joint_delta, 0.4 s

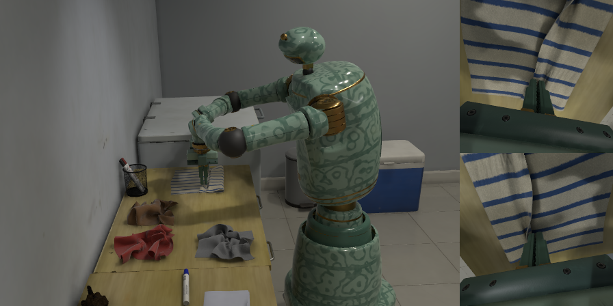R joints 88 31 -81 101 113 -115 18, 515 -119 779, -1 -1 -100, 100 -2 -1, 2. L joints 96 15 -91 89 114 -104 17, 522 23 778, -1 0 -100, -100 1 1, 3. Torso joints 189. Base. Camera 491 1752 1482, -4 -94 -33, -100 5 -3

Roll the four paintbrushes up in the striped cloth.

R492498501492489505491504 L492497500490490505492504 B500500500
